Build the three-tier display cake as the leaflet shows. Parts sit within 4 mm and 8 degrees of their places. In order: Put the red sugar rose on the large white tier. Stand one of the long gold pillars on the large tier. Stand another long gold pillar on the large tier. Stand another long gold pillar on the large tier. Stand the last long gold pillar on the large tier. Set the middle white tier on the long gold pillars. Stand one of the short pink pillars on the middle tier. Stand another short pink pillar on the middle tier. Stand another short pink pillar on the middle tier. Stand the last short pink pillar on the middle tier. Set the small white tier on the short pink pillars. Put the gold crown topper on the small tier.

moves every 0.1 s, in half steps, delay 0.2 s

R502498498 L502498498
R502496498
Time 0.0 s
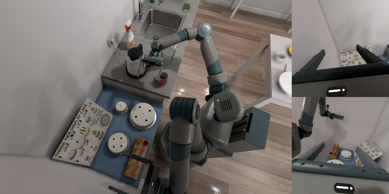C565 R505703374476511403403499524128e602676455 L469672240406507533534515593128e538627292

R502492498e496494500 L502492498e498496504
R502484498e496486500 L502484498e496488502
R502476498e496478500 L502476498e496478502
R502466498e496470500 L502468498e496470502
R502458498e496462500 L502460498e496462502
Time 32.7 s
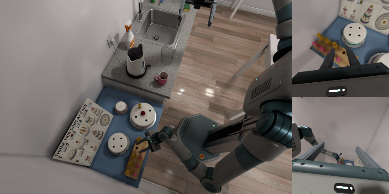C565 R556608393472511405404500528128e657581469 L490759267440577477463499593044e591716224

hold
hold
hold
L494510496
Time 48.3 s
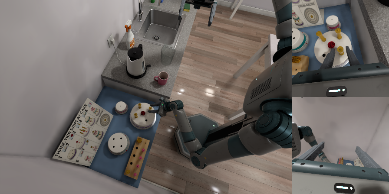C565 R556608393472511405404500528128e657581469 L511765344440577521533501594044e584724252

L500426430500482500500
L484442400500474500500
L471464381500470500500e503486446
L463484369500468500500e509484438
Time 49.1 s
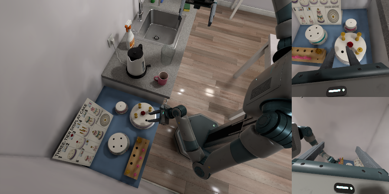C565 R556608393472511405404500528128e657581469 L508750319437577508512500599044e585720239

L457512369500470500500e511476444
L457514367498470500500e511476448
L457514369498472500500e509478452
L457516371500472502500
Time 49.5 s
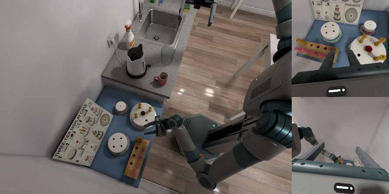C565 R556608393472511405404500528128e657581469 L500752297437577497495499600044e587716228

L459516371500472502500
L459516375500472502500
L461516375498472500500e503482472
L461514377500472500500e502486478
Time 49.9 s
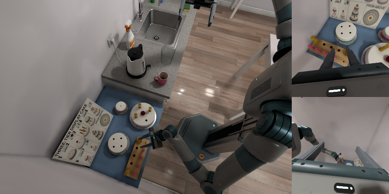C565 R556608393472511405404500528128e657581469 L493755275438577487479499598044e589712219

L461516379500472500500e500486482
L461516381500474500500e494486484
L463514389498476500500
L472514409500480500500
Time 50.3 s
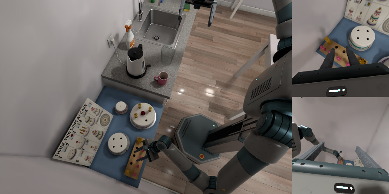C565 R556608393472511405404500528128e657581469 L486758254441577477463499593044e590709214

L479510434500484502500
L489504460
hold
L502498494498498500500
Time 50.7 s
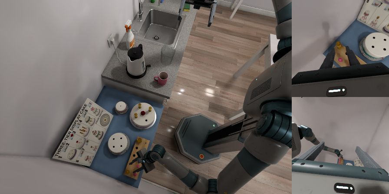C565 R555608393472511405404500528128e657581469 L480761238444578470452499588044e589707211

hold
hold
hold
L492510496
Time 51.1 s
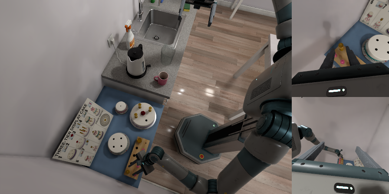C565 R556608393472511405404500528128e657581469 L479761236445577469450500587044e589707211

L482522492
L470538487
L464546483
L466546483
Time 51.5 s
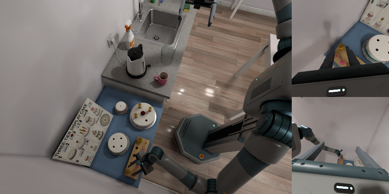C565 R556608393472511405404500528128e657581469 L478763235445577468450500587044e588707212

L474538485
L486522490
hold
hold
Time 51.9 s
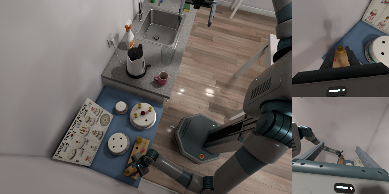C565 R555608393472511405404500528128e657581469 L472771232445577468450500587044e584707215

L502498500
hold
hold
L502498500500500500471
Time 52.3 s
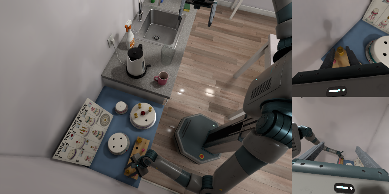C565 R556608393472511405404499528128e657581469 L471772232445577468450500587044e584708215

hold
hold
hold
L502488500e500502504
L502474500e498498500
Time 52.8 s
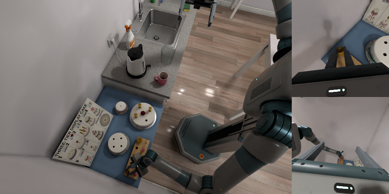C565 R556608393472511405404500528128e657581469 L471772232445577468450500587023e584708215

L502452500e496492490
L502428500e492482480
L506416518500504500500e490480480
L517416548500508500500e490486490
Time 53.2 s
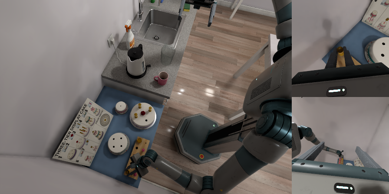C565 R555608393472511405404500528128e657581469 L471767232445577469450500587023e584707215

L530432579500512500500e492500506
L538448603500514500500e494512520
L543462617500514500500e493522532
L545470623500514500500e491526542
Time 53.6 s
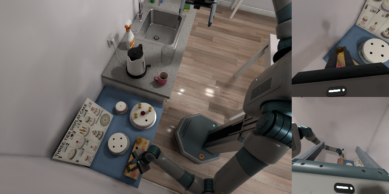C565 R556608393472511405404500528128e657580470 L474755240443577471455500589023e583705212

L547476627500514500500e491530548
L547480625500516500500e491530554
L547482627500516500500e491532560
L547484625500516500500
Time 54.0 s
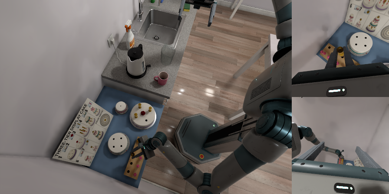C565 R555608393472511405404500528128e657581469 L481750261441577476462500592023e582709218

L547486627502514500500
L545488625502514500500
L545490621500514500500e492530574
L545492621500516500500e494530578
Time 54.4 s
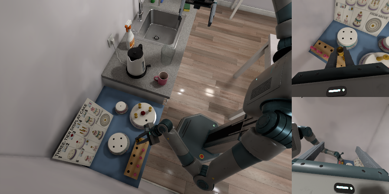C565 R556608393472511405404500528128e657580469 L488748282439577481470500595023e581714228

L545494617500516500500
L543496615500514500500
L541500613502514500500
L540506609502514500500
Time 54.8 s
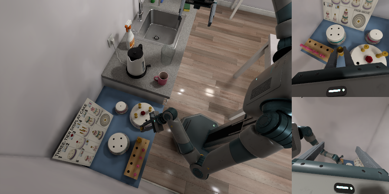C565 R556608393472511405404500528128e657581469 L496747305438577487480500598023e580720243

L534512593502512500500e505518564
L528518567500510500500
L517518542
hold
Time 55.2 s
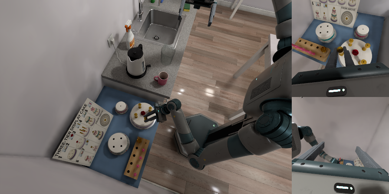C565 R556608393472511405404500528128e657581469 L502748320437577491486500599023e580722252

hold
hold
hold
hold
hold
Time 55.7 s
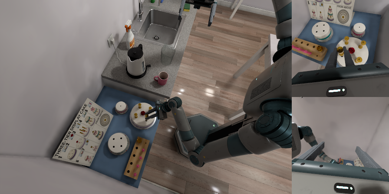C565 R556608393472511405404500528128e657580470 L503750324437577492488500599023e581723255

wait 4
L502510496
L502522496
L502536496
L500542498
L500550498
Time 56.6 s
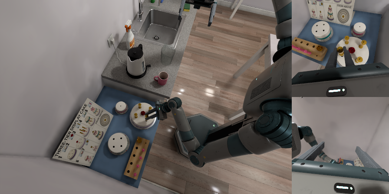C565 R556608393472511405404500528128e657581469 L503752323437577492488500599023e581723255

L502554498
L502550498
L502540498
L502524500
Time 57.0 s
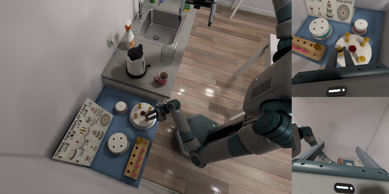C565 R556608393472511405404500528128e657581469 L503760323437577492488500599023e584724254

hold
hold
L502498498
hold
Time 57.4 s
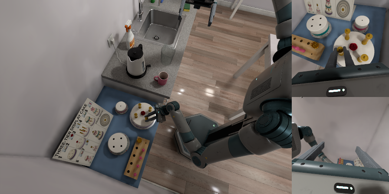C565 R556608393472511405404500528128e657580469 L503766323437577492488500599023e585724254

hold
Re496514506
Re498536516
Re501560526
Re501570528
Re499572526
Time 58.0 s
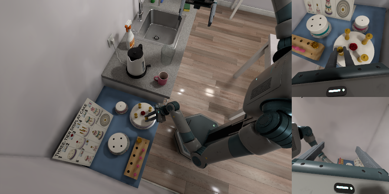C565 R556608393472511405404499528128e657582470 L503766323437577492488500599023e585724253

Re497574524
Re492572520
Re492574518
Re488572514
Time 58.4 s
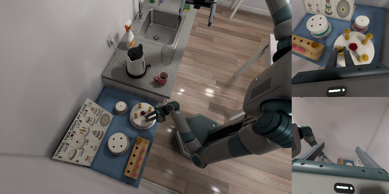C565 R556608393472511405404500528128e658594475 L503766323437577492488500599023e585724253

Re488572512
Re488574510
Re482574506
Re484570504
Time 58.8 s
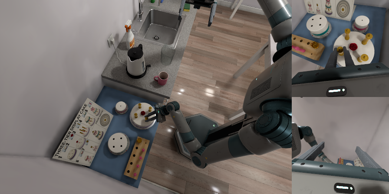C565 R556608393472511405404500528128e657605478 L503766323437577492488500599023e585724253

Re478572500
R502498496e478572498
Re476574497 Le502500506
Re474574493
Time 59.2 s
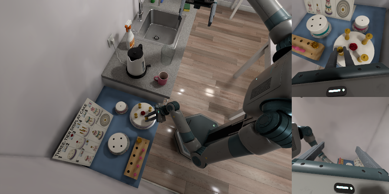C565 R556608393472511405404500528128e655617479 L503766323437577492488500599023e585725253

Re474574491
Re470574487
Re468578483
Re464576479
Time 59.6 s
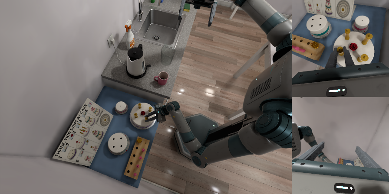C565 R556608393472511405404499528128e652629478 L503765323437577492488500599023e585725254

Re461576475
Re457572471
Re463562473
R502498498
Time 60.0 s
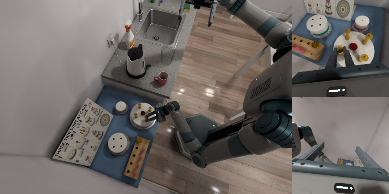C565 R556608393472511405404499528128e645644474 L503766323437577492488500599023e585725254

hold
hold
hold
R510510500504498500460 L502498498500500500521
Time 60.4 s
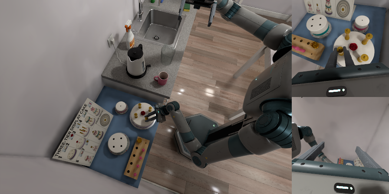C565 R556608393472511405404500529128e643649472 L503766323437577492488500599023e585725254

R518524504508494500460
R530546509514490500460 L506490500
R540566515520486500460 L510478500
R550584521526484499460 L518460502
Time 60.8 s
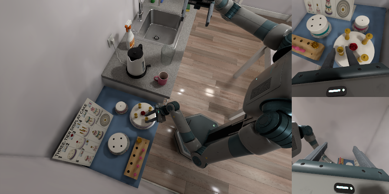C565 R557609393473513405404499527089e643649472 L503766323437577492488500599044e585725254

R559594525530482499460 L522442498500502500500
R561598525530480499461 L510430480500506500500
R563600525532478497500 L491426454500510500500
R561600525532478497500 L464450425500514502500e474466419
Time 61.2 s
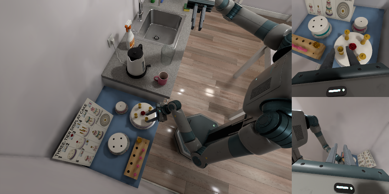C565 R564622397481525405402496519010e648651474 L505760323437577492488500599044e585725253

R559598525532480497500 L444480405500518502500e480458396
R557598525532480499500 L434510397500518502500e485452388
R559596527532480499500 L430522396502518502500e488446390
R559596527530480499500 L430532398502516502500e490444398
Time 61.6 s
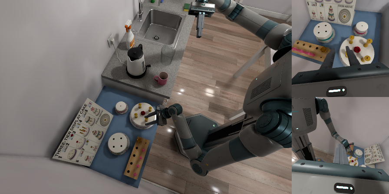C565 R574639402492542409400495506000e653652475 L501752314436577497495500600044e582720241

R559594529530480497500 L430536400500516500500e490444408
R557594529530480497500 L432540404500516502500
R555592531530480497500 L434544405500516502500
R555590529530482499500 L436548411500514502500
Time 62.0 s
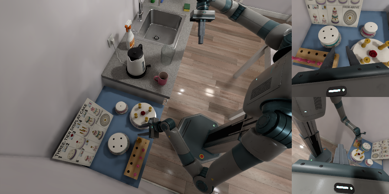C565 R583656406502557418400495494000e658653476 L489757296436576504505500600044e580711223

R553582527528482499500 L442550417500514502500
R542566521522486500500 L455546439
R530546517516490500500 L471540461500508500500e494492492
R518526510 L486526482e498502504
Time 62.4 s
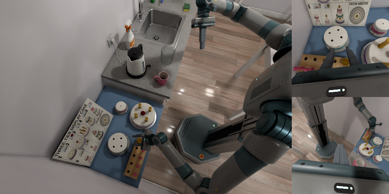C565 R592671411511570429401498483000e662654477 L478765282435576509514500599044e578702212

L496512492e500504504
Le500502504
hold
hold
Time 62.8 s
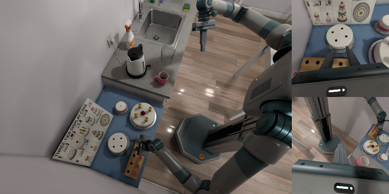C565 R596677413514574434402500479000e664655477 L474770277436576512518500598044e577701211

hold
hold
L502498502
R504498498
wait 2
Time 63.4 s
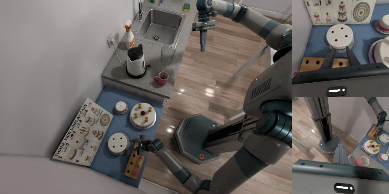C565 R596677413514574435402500479000e664655477 L474771277436576511517500598044e577701211

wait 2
L502498504 B500500501
L504498508 B501501502
R502498500 L504498510 B501501503
L502498514500502500500 B501501504
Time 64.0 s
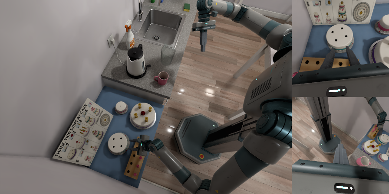C565 R596677413514574435402500479000e664655477 L474771277436576511517500598044e577701211

L502498520 B502501506
L504496526502504502500 B502502507
L504498530502504500500 B503503509
L506498534500506500500 B503503510
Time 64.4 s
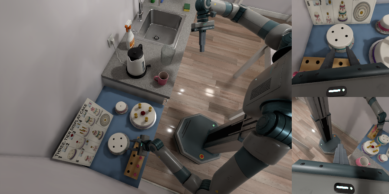C565 R594677412515574435403500477000e661655477 L474771276436576511517500599044e578702211

L506498538500506500500 B503503511
L507498544500506500500 B503503512
L507496550500508500500 B504504513
R504498500 L508498554500508500500 B505504514
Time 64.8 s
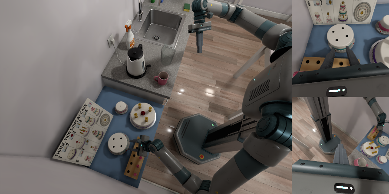C565 R589677409517574435403500474000e655655476 L474771276436576511517500599044e578703211

L508500556500508500500 B505504515
L507498560500508500500e492522536 B505505516
L510498565500510500500 B505505517
L509498567500510500500 B506505519
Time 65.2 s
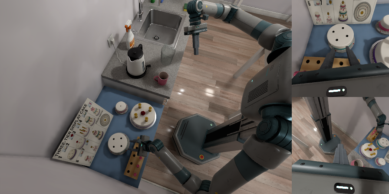C565 R583677405520574436405500470000e645655475 L474771276436576511516500599044e578705210

L510498571502510500500 B506506520
L510498575502510500500 B506506520
L509498576500512500500 B506506520
L511496580500512500500e486520544 B506506521
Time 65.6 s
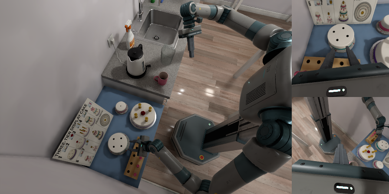C565 R574677400523574437406500465000e633655473 L474771275436576511516500599044e579708210

L512498583500512500500 B507506522
L512498585500512500500 B507506523
L510498585500512500500 B507507523
L510498588500512500500 B507507523
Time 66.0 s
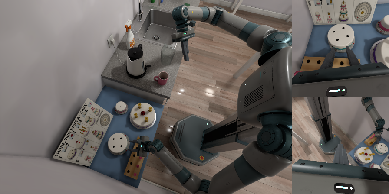C565 R565677392527574439409500459000e619655469 L474771275436576511516500599044e580711210

L513498589502512500500e487518550 B507507524
L513498592502514500500e487520552 B507507524
L513498592500514500500 B507507524
L513498593500514500500 B507507524
